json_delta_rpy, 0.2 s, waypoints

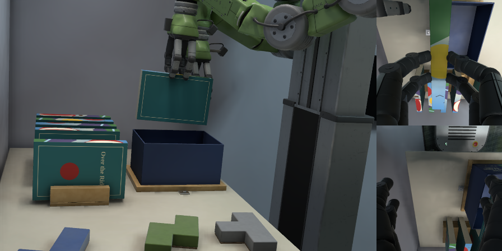R 200 -190 205, 0 0 -100, -4 100 0, 126, tips 18 -74 147, 18 74 147, -18 74 147, -18 -74 147. L 291 -57 267, 5 0 -100, 0 100 0, 17, tips 18 16 146, 18 -17 146, -18 -17 146, -18 16 146. Camera 617 1116 372, -29 -94 -19, -96 28 9

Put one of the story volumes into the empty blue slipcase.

{"right": {"position": {"x": -0.3, "y": 0.0, "z": 0.1}}, "left": {"position": {"x": -0.5, "y": 0.2, "z": -10.2}, "rotation": {"roll": -0.1, "pitch": 0.0, "yaw": 0.0}, "grip": 0.02, "thumb": {"thumb_x": 0.0, "thumb_y": -26.5, "thumb_z": -14.1}, "index": {"index_x": 0.0, "index_y": 36.9, "index_z": -21.7}, "middle": {"middle_x": 0.0, "middle_y": 36.6, "middle_z": -21.6}, "ring": {"ring_x": 0.0, "ring_y": -36.0, "ring_z": -21.0}}}
